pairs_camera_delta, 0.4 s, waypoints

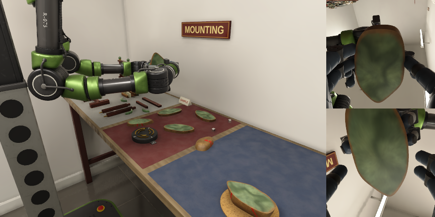R -16 -192 952, -29 -36 89, -95 22 -22, 95, tips 0 -57 145, 12 56 147, -12 56 147. L -16 -166 987, 27 35 -89, 92 -37 14, 63, tips 0 39 145, 12 -40 146, -12 -42 147. Base. Camera 480, -4 -93 -38

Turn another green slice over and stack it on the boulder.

R: position x=-1 y=-1 z=+1 rotation rx=+0.0 ry=+0.1 rz=+0.0 grip=-18 thumb thumb_x=+0 thumb_y=+12 thumb_z=+0 index index_x=+0 index_y=-11 index_z=+0 middle middle_x=+0 middle_y=-11 middle_z=+0 | L: position x=+0 y=+0 z=+0 grip=-14 thumb thumb_x=+0 thumb_y=-23 thumb_z=-5 index index_x=+0 index_y=+20 index_z=-3 middle middle_x=+0 middle_y=+21 middle_z=-3 | base forward=+0 left=+0 turn_left=+0.0
